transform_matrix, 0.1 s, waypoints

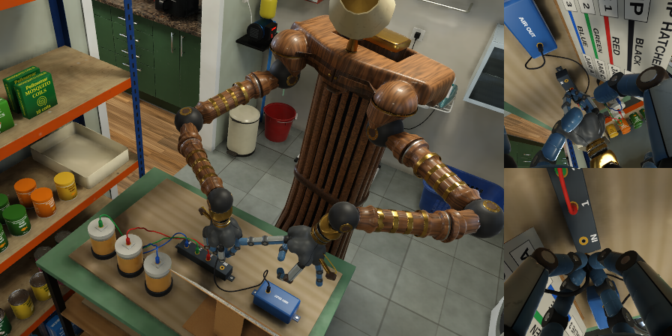R 653 66 137, -10 4 -99, -69 72 10, 7, tips 0 -15 178, 13 1 179, 1 12 180, -13 -3 180. L 655 305 321, 31 -37 -87, 77 64 0, 28, tips 0 24 163, 146 0 157, 0 -24 163, -147 0 157. Base. Camera 1339 731 1364, -58 -50 -65, -71 69 11
right matrix: -0.718 -0.688 -0.104 0.653 -0.694 0.719 0.042 0.066 0.046 0.102 -0.994 0.137; gripper: 0.007; thumb: 0.000 -0.015 0.178; index: 0.013 0.001 0.179; middle: 0.001 0.012 0.180; ring: -0.013 -0.003 0.180
left matrix: -0.562 0.765 0.313 0.655 0.668 0.644 -0.373 0.305 -0.487 -0.001 -0.873 0.321; gripper: 0.028; thumb: 0.000 0.024 0.163; index: 0.146 0.000 0.157; middle: 0.000 -0.024 0.163; ring: -0.147 0.000 0.157
base: 0.000 0.000 0.000

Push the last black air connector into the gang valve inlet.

right matrix: -0.720 -0.686 -0.105 0.652 -0.692 0.721 0.043 0.065 0.046 0.103 -0.994 0.103; gripper: 0.000; thumb: 0.000 0.003 0.167; index: -0.015 0.000 0.159; middle: 0.000 -0.018 0.159; ring: 0.018 0.000 0.159
left matrix: -0.567 0.762 0.312 0.654 0.665 0.647 -0.373 0.305 -0.486 -0.004 -0.874 0.321; index: 0.145 0.000 0.158; ring: -0.146 0.000 0.157
base: 0.000 0.001 0.000
